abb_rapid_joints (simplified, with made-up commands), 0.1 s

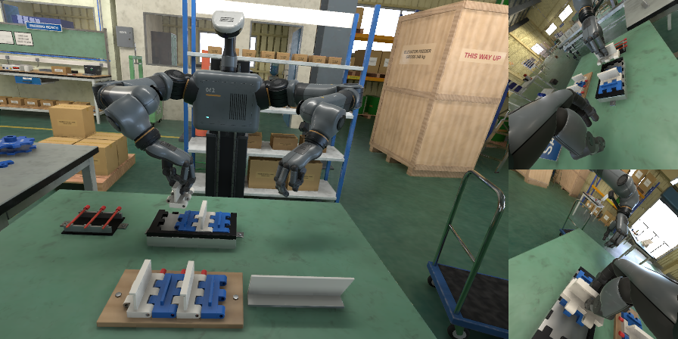R joints 69 51 -57 82 114 -69 -53, 623 -89 135, 0 7 -100, -2 100 7, 0, tips 17 38 124, 24 55 125, 6 54 125, -13 42 57. L joints 67 79 -65 107 103 -50 -16, 601 209 140, 0 1 -100, -58 81 1, 29, tips 17 -24 123, 26 -70 125, 6 -69 125, -13 -40 66. Torso joints 643. Base. Camera 1299 60 458, -93 6 -36, 4 100 8
T_ROB_R: MoveAbsJ [69.3,51.4,-56.7,82.0,114.1,-69.3,-52.8], v10, fine, tool0;
T_ROB_R: g_MoveTo 0.5;
T_ROB_R: Set_thumb [16.9,37.5,123.7];
T_ROB_R: Set_index [24.2,55.0,124.6];
T_ROB_R: Set_middle [5.6,54.0,124.9];
T_ROB_R: Set_ring [-13.5,42.0,57.1];
T_ROB_L: MoveAbsJ [66.9,78.6,-65.2,106.5,102.7,-49.7,-15.7], v10, fine, tool0;
T_ROB_L: g_MoveTo 29.3;
T_ROB_L: Set_thumb [17.1,-23.6,123.4];
T_ROB_L: Set_index [25.6,-69.5,124.8];
T_ROB_L: Set_middle [5.6,-69.3,124.6];
T_ROB_L: Set_ring [-13.1,-40.1,66.5];
Set_torso [643.2];
Set_base [0.0,0.0,0.0];

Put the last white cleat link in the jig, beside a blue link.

T_ROB_R: MoveAbsJ [67.9,48.8,-56.3,75.4,114.1,-71.9,-60.4], v300, fine, tool0;
T_ROB_R: g_MoveTo 0.0;
T_ROB_R: Set_thumb [18.9,57.6,116.1];
T_ROB_R: Set_index [23.2,44.1,120.8];
T_ROB_R: Set_middle [5.6,44.8,120.0];
T_ROB_R: Set_ring [-13.2,41.3,57.5];
T_ROB_L: MoveAbsJ [66.9,78.9,-65.1,106.7,102.9,-49.7,-15.7], v20, fine, tool0;
T_ROB_L: g_MoveTo 29.5;
T_ROB_L: Set_thumb [17.1,-23.4,124.1];
T_ROB_L: Set_index [26.1,-70.4,124.7];
T_ROB_L: Set_middle [5.6,-69.4,124.7];
T_ROB_L: Set_ring [-13.2,-40.1,65.9];
